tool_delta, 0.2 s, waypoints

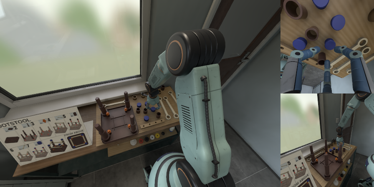R 105 653 434, 12 99 5, 88 -12 47, 44, tips 0 -30 147, 26 15 147, -26 15 147. Base. Camera 743, 0 75 66, 100 0 0

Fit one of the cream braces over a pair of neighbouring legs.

R501549513503500508499t500500500i500500500m500500500 B500500500
